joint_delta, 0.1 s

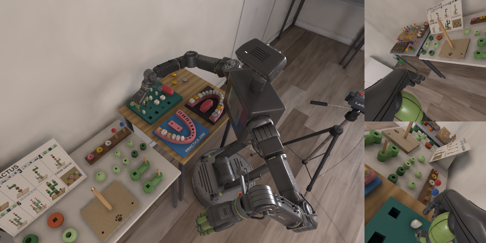R joints 60 55 -63 84 83 -54 -16, 562 -285 74, 0 1 -100, 79 61 1, 19, tips 15 23 125, 15 70 125, 6 43 74, -10 40 66, -21 39 60. L joints -23 78 68 112 87 -99 10, 334 486 327, 0 0 -100, -100 0 0, 96, tips 15 12 123, 21 -106 124, 4 -106 125, -13 -107 122, -28 -104 102. Torso joints 404. Base. Camera 487 647 1124, -12 -59 -80, -98 18 1

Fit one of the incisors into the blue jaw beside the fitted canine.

R478493497489493525491495t500504500i500498500m500501500r500500500l500500500 B500500500
